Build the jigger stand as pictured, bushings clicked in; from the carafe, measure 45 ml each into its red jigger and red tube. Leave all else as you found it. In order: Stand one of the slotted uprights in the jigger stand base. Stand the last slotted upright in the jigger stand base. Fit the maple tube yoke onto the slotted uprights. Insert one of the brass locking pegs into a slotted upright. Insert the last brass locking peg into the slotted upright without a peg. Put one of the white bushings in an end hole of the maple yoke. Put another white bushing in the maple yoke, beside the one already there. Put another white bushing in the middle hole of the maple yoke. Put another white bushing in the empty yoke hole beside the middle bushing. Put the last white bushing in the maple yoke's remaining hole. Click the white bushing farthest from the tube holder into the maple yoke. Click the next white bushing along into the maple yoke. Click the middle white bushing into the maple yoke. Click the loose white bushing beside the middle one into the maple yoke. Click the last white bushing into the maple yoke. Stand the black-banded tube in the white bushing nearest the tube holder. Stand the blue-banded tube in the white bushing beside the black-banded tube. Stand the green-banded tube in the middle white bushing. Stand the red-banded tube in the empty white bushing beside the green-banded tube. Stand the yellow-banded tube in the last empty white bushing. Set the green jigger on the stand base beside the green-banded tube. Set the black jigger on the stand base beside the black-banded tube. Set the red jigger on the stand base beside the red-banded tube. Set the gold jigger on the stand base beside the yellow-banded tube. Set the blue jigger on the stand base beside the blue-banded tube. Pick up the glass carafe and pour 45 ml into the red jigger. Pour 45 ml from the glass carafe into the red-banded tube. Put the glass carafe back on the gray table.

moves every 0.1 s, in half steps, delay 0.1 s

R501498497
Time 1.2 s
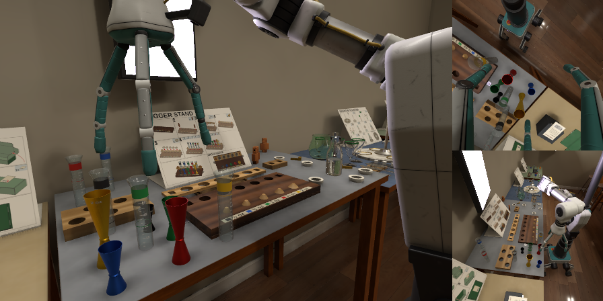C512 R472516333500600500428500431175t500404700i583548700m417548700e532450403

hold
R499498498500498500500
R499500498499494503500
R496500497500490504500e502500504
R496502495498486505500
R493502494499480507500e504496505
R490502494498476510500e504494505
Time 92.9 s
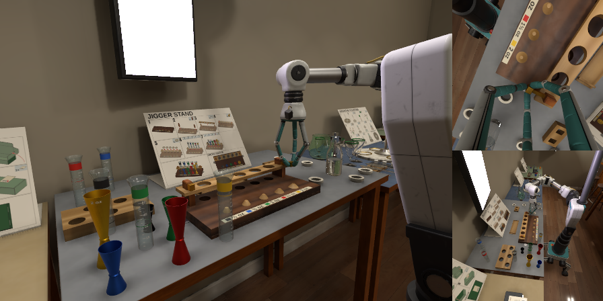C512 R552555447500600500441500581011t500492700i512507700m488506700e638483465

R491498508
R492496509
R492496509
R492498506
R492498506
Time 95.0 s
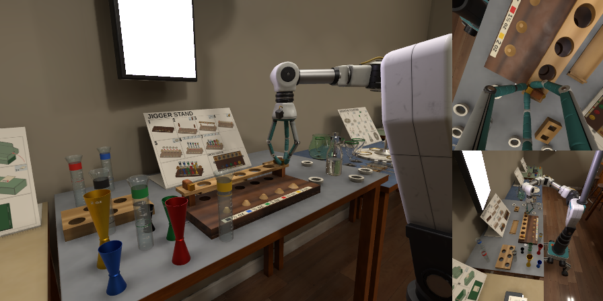C512 R547555453500600500441500581013t500491700i513506701m486506701e635484465

Rt500497500i501502499m499502500
Rt500497500i502502500m498502500
Rt500491500i506504499m494504499
Rt500486500i510506499m491506499
Rt500483500i512507499m488508499
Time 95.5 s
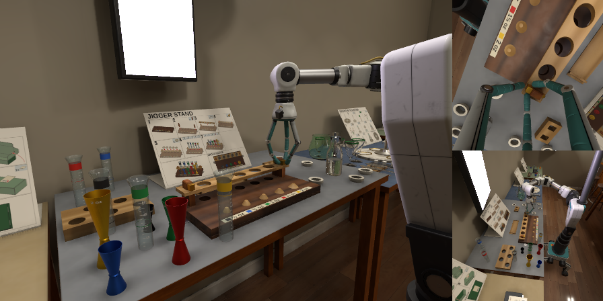C512 R547555453500600500441500581030t500480700i519511700m480510700e635484465

Rt500483500i514508500m487509500
Rt500487500i510506500m490507500
Rm495503500
hold
hold
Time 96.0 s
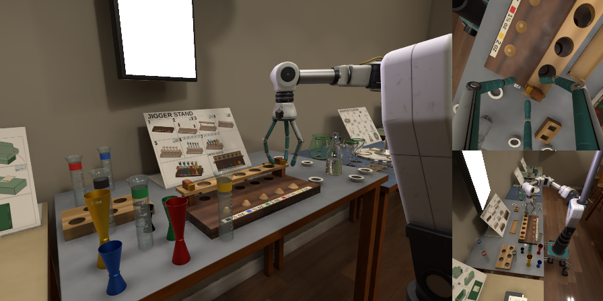C512 R547555453500600500441500581064t500462700i533519700m467519700e635484465

R500494497
R502488496
R505474496
R507458499500502500500
R516448513500506500500e523474493
R527448535500510500500
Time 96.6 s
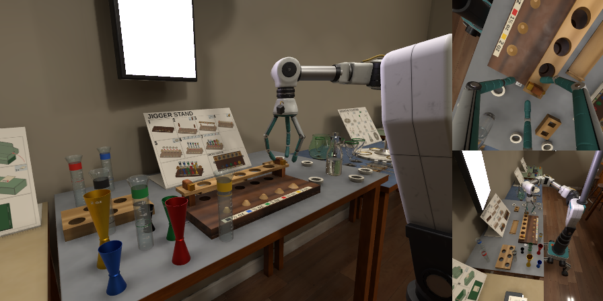C512 R549549454500600500442500582064t500462700i533519700m467519700e636481465

R546458563500516500500
R564474588500520500500
R573488605500524500500
R580500613500528500500
R581512615500528500500
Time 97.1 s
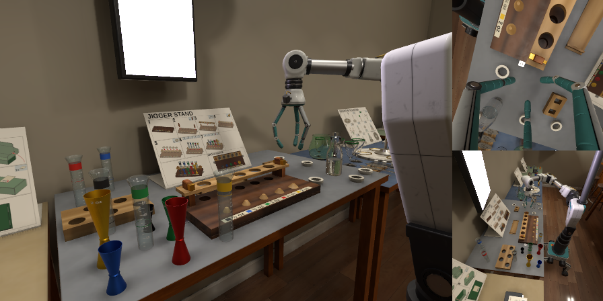C512 R562544473500600500455500590064t500462700i533519700m467519700e650481463

R580526613502528499500e553520489
R579538612502526499500e548518488
R577546610502528499500
R574548603502526499500
R566546594503524500500
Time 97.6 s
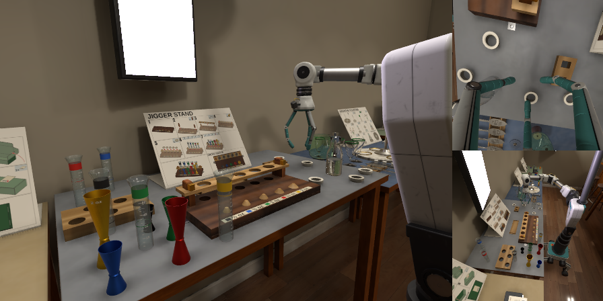C512 R579552498500600499475501597064t500462700i533519700m467519700e660485460

R552538574503518500500
R540526553503514500500
R523514530
hold
R501500502
